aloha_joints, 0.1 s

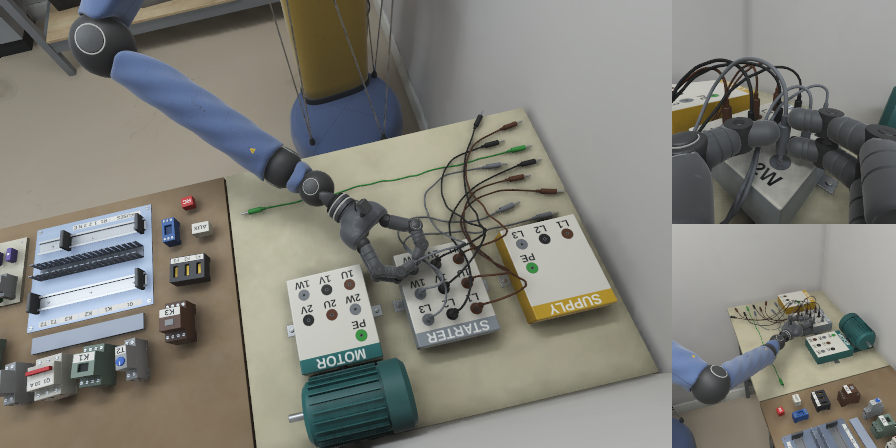R joints 54 42 -88 84 26 -6 154, 1011 -133 88, 85 52 -6, 52 -85 4, 6, tips 0 -15 158, 15 13 160, -15 14 160. Torso joints 811. Camera 1202 -291 846, -40 4 -92, 31 95 -9
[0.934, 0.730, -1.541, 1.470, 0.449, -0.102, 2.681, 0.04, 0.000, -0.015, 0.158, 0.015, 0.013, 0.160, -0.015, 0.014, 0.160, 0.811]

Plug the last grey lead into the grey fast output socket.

[0.933, 0.731, -1.542, 1.470, 0.449, -0.101, 2.680, 0.00, 0.000, -0.013, 0.157, 0.015, 0.011, 0.159, -0.015, 0.012, 0.159, 0.811]
